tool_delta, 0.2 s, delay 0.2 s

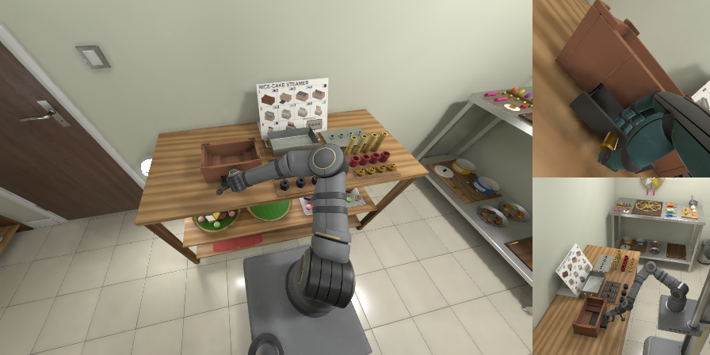R -146 672 499, -3 99 13, -26 -14 96, 34, tips 13 16 105, 17 63 106, 3 62 105. Base. Camera 710, 0 79 62, 100 0 0

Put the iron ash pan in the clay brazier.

R504460468510500504500t500500500i500500500m500500500 B500500500
